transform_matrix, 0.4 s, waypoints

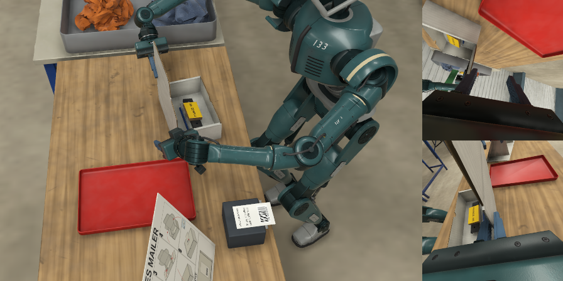R 533 -266 962, 13 82 -56, 99 -15 0, 7. L 631 46 991, 7 -82 -57, 100 9 -1, 65. Base. Camera 947 946 2112, -29 -57 -77, -89 45 0
right matrix: 0.084 0.988 0.128 0.533 0.556 -0.153 0.817 -0.266 0.827 0.002 -0.562 0.962; gripper: 0.007
left matrix: -0.061 0.995 0.072 0.631 0.568 0.094 -0.818 0.046 -0.821 -0.009 -0.571 0.991; gripper: 0.065
base: 0.000 0.000 0.000

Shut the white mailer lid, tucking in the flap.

right matrix: 0.089 0.987 0.137 0.534 0.555 -0.163 0.816 -0.266 0.827 0.003 -0.562 0.961; gripper: 0.000
left matrix: -0.059 0.995 0.079 0.619 0.577 0.099 -0.811 -0.002 -0.815 -0.002 -0.580 0.991
